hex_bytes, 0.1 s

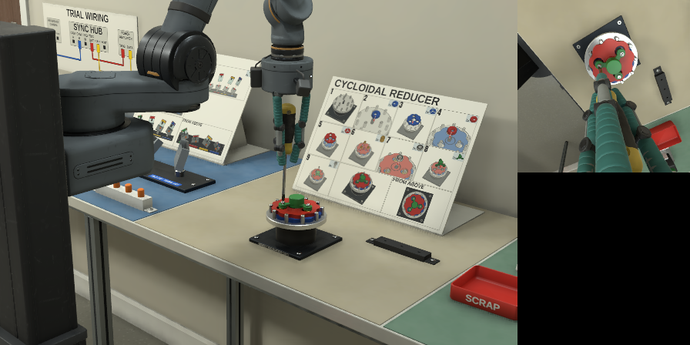R 58 466 1480, 1 100 -1, 48 0 88, 26. Base. Camera 655, 0 32 95, 100 -1 0

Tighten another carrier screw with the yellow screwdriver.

7FD8098018157FB76EFFF800800800
